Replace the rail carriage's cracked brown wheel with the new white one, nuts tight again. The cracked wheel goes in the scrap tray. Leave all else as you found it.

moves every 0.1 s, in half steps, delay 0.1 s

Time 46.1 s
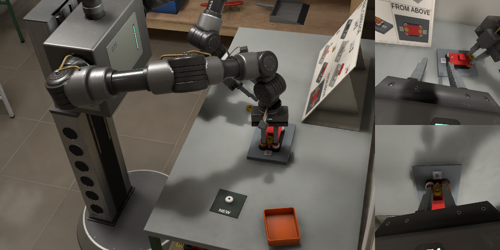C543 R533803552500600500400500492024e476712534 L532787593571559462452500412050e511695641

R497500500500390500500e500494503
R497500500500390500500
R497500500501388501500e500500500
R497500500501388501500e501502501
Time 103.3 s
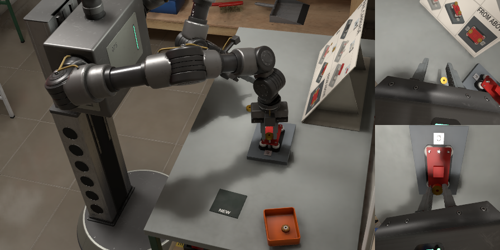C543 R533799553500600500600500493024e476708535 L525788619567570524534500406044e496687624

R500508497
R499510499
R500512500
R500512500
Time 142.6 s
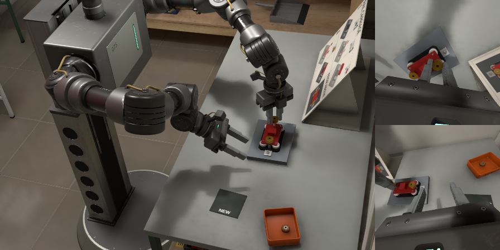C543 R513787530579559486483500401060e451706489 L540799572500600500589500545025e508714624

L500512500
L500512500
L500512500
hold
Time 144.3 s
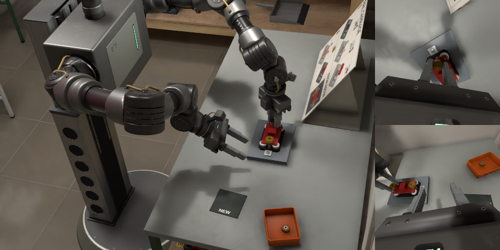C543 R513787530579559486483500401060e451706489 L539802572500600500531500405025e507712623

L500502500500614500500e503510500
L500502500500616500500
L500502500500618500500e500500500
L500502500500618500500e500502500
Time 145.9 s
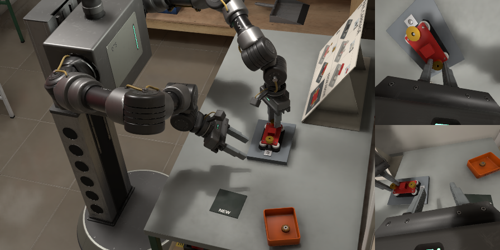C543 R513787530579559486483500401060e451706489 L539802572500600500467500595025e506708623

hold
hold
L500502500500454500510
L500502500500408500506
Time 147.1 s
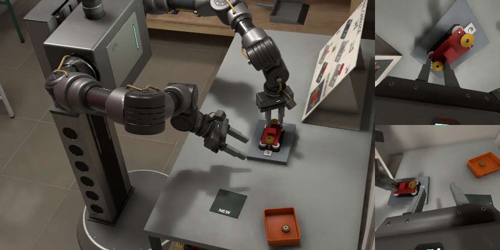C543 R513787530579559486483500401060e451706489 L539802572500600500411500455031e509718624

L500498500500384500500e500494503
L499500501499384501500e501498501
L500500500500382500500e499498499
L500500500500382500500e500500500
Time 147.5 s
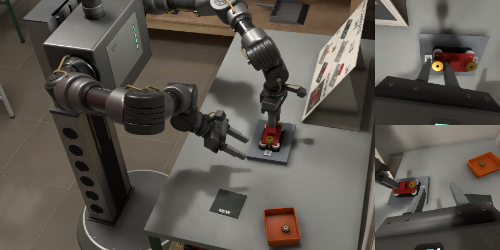C543 R513787530579559486483500401060e451706489 L540802572500600500472500404031e509717624

L500500500500384500500e500502500
L499498501499382501500e501500501
L499498501499382501500e500496500
L500500500500382500500e499498499
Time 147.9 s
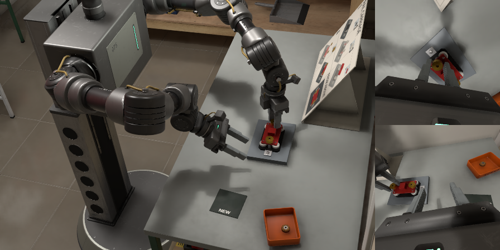C543 R513787530579559486483500401060e451706489 L539802572500600499551499414031e509717624

L500500500500384500500e499498499
L500500500500384500500e500502500
L500498500499382501500e501500501
L500498500499382501500e499502496
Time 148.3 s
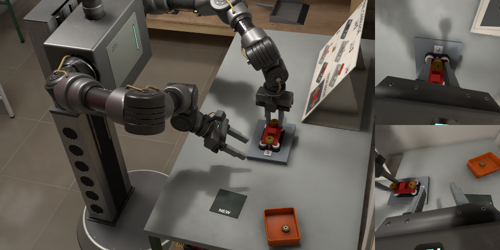C543 R513787530579559486483500401060e451706489 L540802572500600500597499478031e509717624

L499500501499380501500e500496500
L499500501500382500500e500500500
L500500500500382500500e500502500
L500498500499382501500e500506497
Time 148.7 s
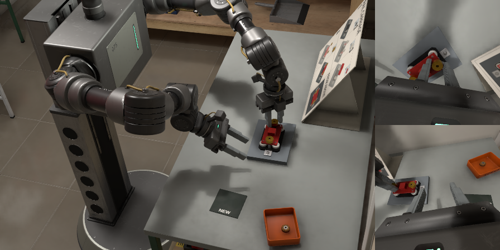C543 R513787530579559486483500401060e451706489 L539802572501600500583500556031e509717624

L500500500499382501500
L500500500500398500490e501506501
L500500500500472500500
L500498500500558500500
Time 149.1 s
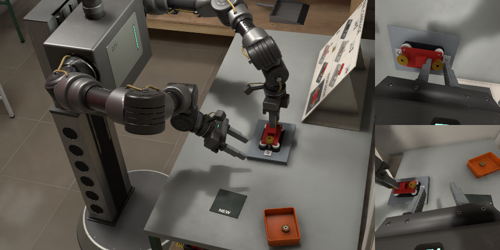C543 R513787530579559486483500401060e451706489 L540802572501600500536500593026e509718624

L500498500500608500500e494472500
L500498500500618500500
L500498500500618500500
L499498501501618499500e495484497
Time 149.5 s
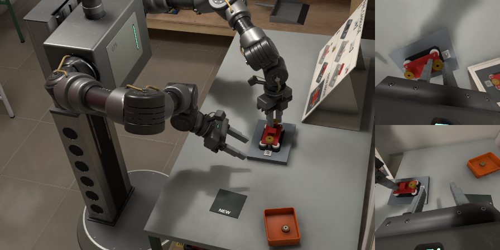C543 R513787530579559486483500401060e451706489 L539802572500600499591500541025e508713624

L500498500501618499500
L500498500501616499500e497498497
L501498501499616499500e503502503
L501498501500618500500e503504503
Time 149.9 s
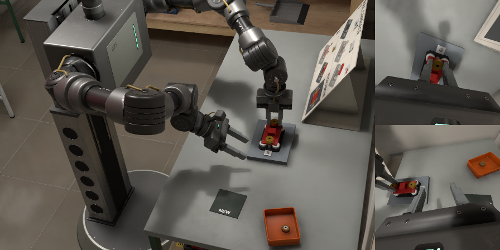C543 R513787530579559486483500401060e451706489 L539802572500600500592500461025e507712623

L501498501499618499500e501498501
L501498501500616497500e500498500
L501498501500616497500
L501498501500618497500e500498500
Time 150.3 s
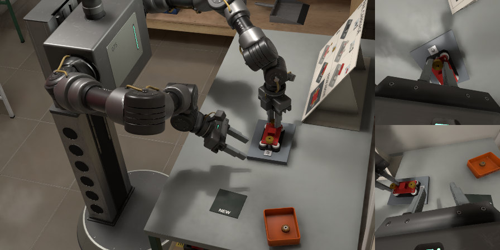C543 R513787530579559486483500401060e451706489 L539802572500600500535500406025e507712623

L501498501500618500500e501504501
L501498499500618500500e500502500
L501498499500618500500e499500499
L501498499499618499500e501500501
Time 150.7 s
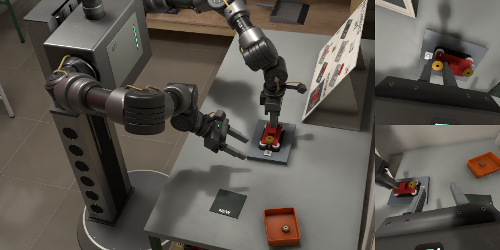C543 R513787530579559486483500401060e451706489 L539802572500600500455500411025e507712623

L501498499499618499500e501498501
L501500499499618499500e500496500
L501498499499620499500e501500501
L501498499499618499500
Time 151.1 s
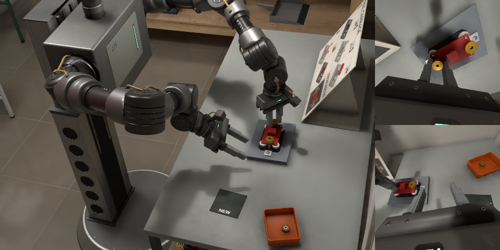C543 R513787530579559486483500401060e451706489 L539802572500600500404500471025e507712623

L501498499500618500500e499496501
L500500500499620499500e501504499
L500500500499618499500e503504500
L500500500499618499500
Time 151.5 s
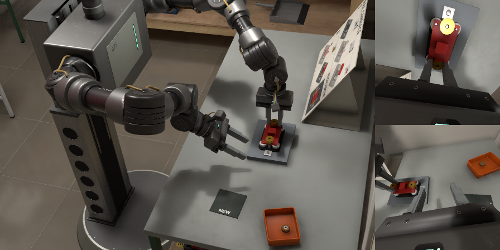C543 R513787530579559486483500401060e451706489 L539802572500600500414500551025e508712624

L500500500500618500500
L500498500501612499500
L500498500501574499500
hold
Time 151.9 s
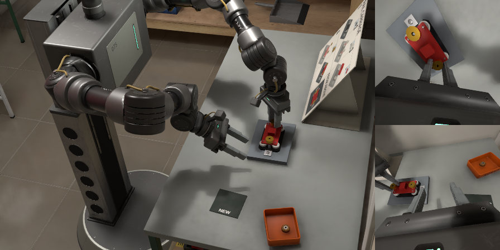C543 R513787530579559486483500401060e451706489 L540802572500600500468500595025e506708623

L500498500500506500500
hold
hold
L500498500500454500510
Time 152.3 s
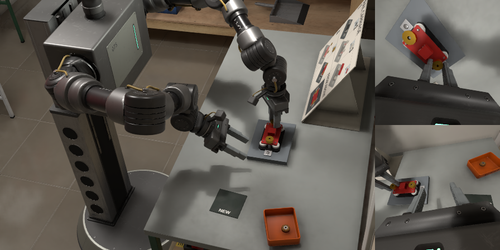C543 R513787530579559486483500401060e451706489 L540802572500600500471500596025e505708622

L500498500500408500505
L500498500500384500500
L500500500500382500500
L499502501500382500500
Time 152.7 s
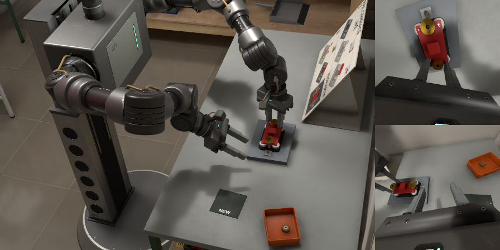C543 R513787530579559486483500401060e451706489 L540802572500600500415500553030e507712623

L499500501499384501500
L499500501499382501500
L500500500500382500500
L500502500501382501500e499510496
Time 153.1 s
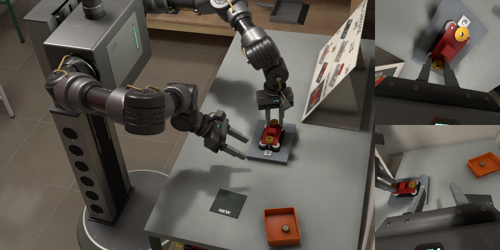C543 R513787530579559486483500401060e451706489 L540802572500600499403500474030e509717624

L499500499500384500500e499500499
L500498500500384500500e500500500
L497500500500382500500e500500500
L501500501500382500500e499498499
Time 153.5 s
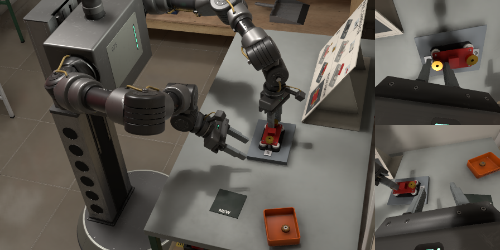C543 R513787530579559486483500401060e451706489 L539802572500600499452500412030e509718624

L500500500500382500500e499498499
L500500500499384501500e500500500
L497500500499384501500e500498500
L499500501500382500500e500500500
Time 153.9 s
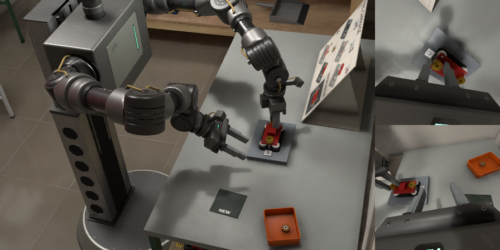C543 R513787530579559486483500401060e451706489 L539802572500600499531499405030e509717624

L500498500500380500500e500500500
L500500500500382500500e500502500
L500500500499382501500e500498500
L500500500499382501500e500498500
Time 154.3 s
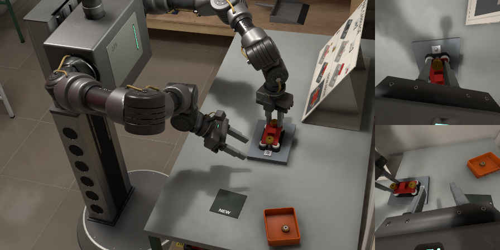C543 R513787530579559486483500401060e451706489 L539802572500600500591499459030e509717624

L501498501499382501500e500498500
L499500501501384501500e499502499
L500500500501382501500e499502499
L499500499500384500500e500502500
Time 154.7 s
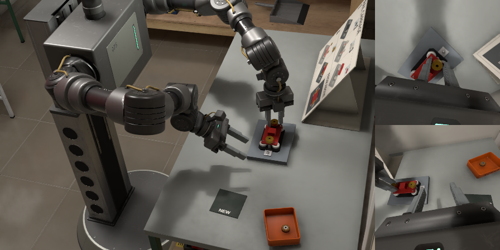C543 R513787530579559486483500401060e451706489 L539802572500600500592500539030e509717624

L500500500500384500500e500500500
L499500501499382501500
L500498500499398501491
L501500501500474500500
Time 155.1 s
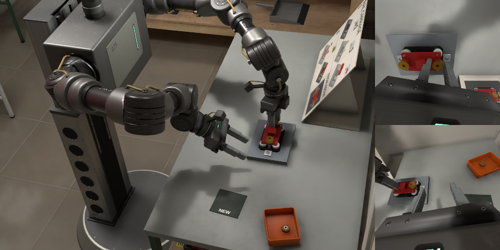C543 R513787530579559486483500401060e451706489 L539802572500600499538501592030e509719624

L500500500500556500500e496482498
L500500500501606499500
L500500500501618499500
L500500500501618499500
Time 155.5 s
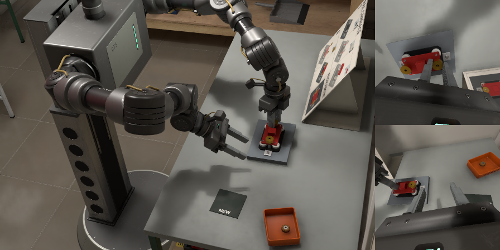C543 R513787530579559486483500401060e451706489 L539802572500600500581500559025e508716624

L499500501500618500500
L500500500500620500500e497486503
L501500501501618499500
L501500501500618497500e500498500
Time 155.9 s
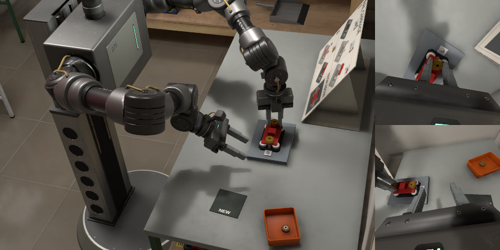C543 R513787530579559486483500401060e451706489 L539802572500600500598500481025e507712623

L501500501499618499500e503500503
L501500501499616499500e504502504
L501500501499616499500e501498501
L501500501500618497500e501500501
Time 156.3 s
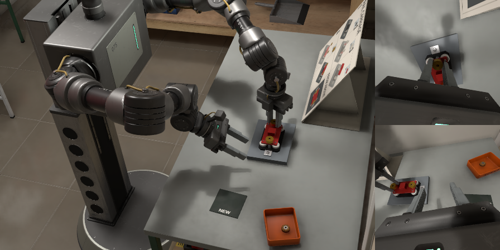C543 R513787530579559486483500401060e451706489 L539802572500600500553500415025e507712623

L501500501500618497500e501500501
L501500501500618500500e500502500
L501500499500618500500e500502500
L501500499500618500500e499500499
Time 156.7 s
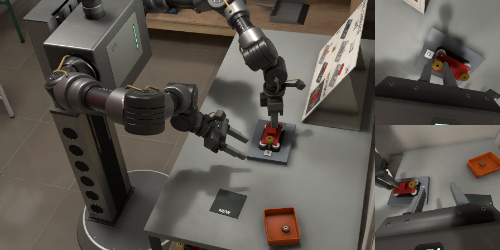C543 R513787530579559486483500401060e451706489 L539802572500600500475500403025e507712623

L501500499499620499500e500498500
L501500499499618499500e500498500
L501500499499618499500e501500501
L501500499499618499500e501500501
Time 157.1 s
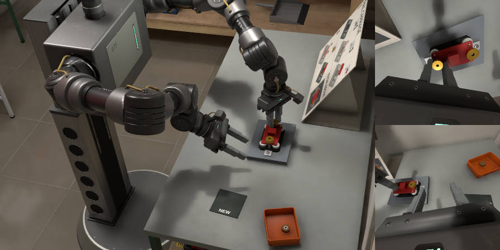C543 R513787530579559486483500401060e451706489 L539802572500600500412500453025e507712623

L501500499499618499500e501502501
L501500499499620499500e501500501
L500500500499618499500e501502499
L500500500499616499500
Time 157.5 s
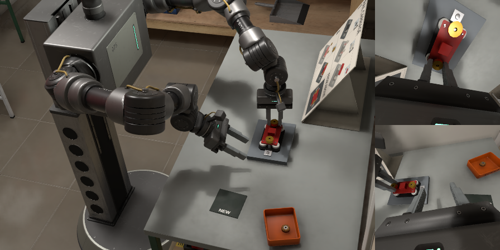C543 R513787530579559486483500401060e451706489 L539802572500600500405500533025e507712624

L500500500499616499500e499494499
L499500499500618497500
L499500499501612499500
L500500500500572500500
